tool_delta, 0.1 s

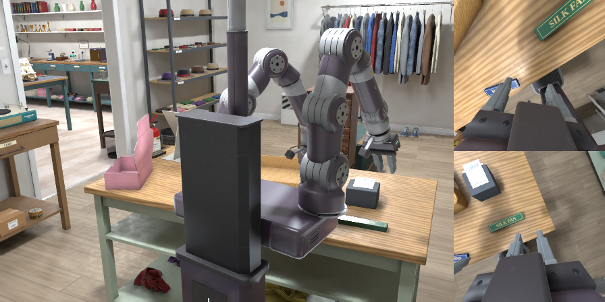R 498 467 1293, 34 90 28, 77 -9 -64, 30. L 281 582 1436, 0 100 1, 26 1 -96, 72. Base. Camera 1514, -1 30 96, 100 2 0

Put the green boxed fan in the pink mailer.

R501507500499500500500 L549517509499501528500 B500500500
